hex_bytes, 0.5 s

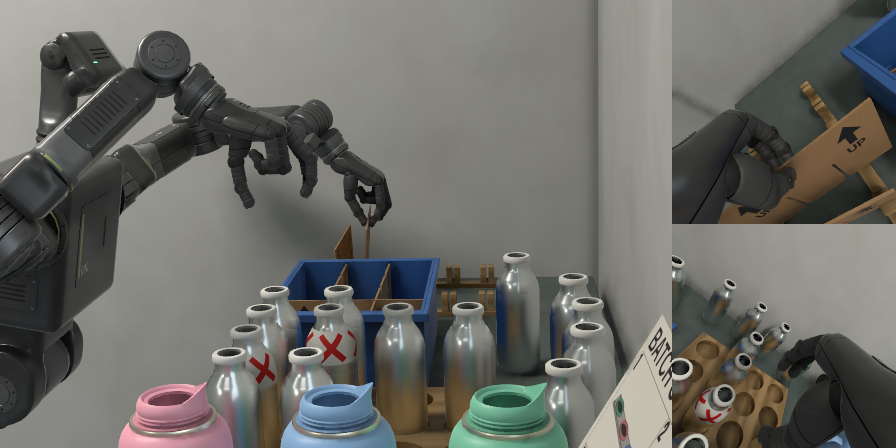R -91 259 1432, 18 98 -2, 98 -18 -13, 63, tips 15 8 124, 24 86 126, 6 86 125, -10 40 66, -21 39 59. L 37 449 2125, 0 100 0, -99 0 15, 0, tips 16 -44 121, 23 -58 124, 4 -57 121, -9 -33 67, -20 -33 62. Base. Camera 1384, -1 21 98, 100 5 0

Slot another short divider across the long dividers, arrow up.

7FA8028038008008005858008008008008008008008008008008008008008008009127E636982C8108FFFFF800800800800800800800800800800800800800800800800800800
